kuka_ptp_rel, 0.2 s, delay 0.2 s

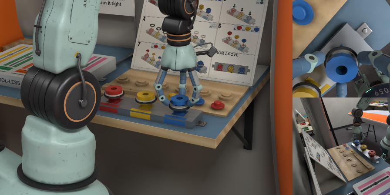R joints -1 3 128 0 39 152, 333 9 914, 0 0 -100, -87 -49 0, 54, tips 0 -35 146, 30 18 146, -30 17 147. Torso joints 212. Camera -546 -739 1431, 65 64 -41, 69 -72 -4

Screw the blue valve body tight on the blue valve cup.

PTP_REL {A1 -0.07, A2 -0.09, A3 -0.05, A4 -0.17, A5 0.16, A6 -22.57}
GRIP(55.2)
